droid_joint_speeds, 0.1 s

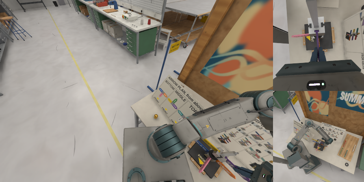R joints 70 65 -66 105 62 85 -15, -73 -410 170, 34 22 -91, 54 -84 0, 5. Torso joints 590. Base. Camera -2 146 834, 60 -3 -80, -6 -100 0

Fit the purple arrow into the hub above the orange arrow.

[0.00, 0.00, 0.00, 0.00, 0.00, 0.00, 0.00, 0.74, 0.000, 0.000, 0.000, 0.00]
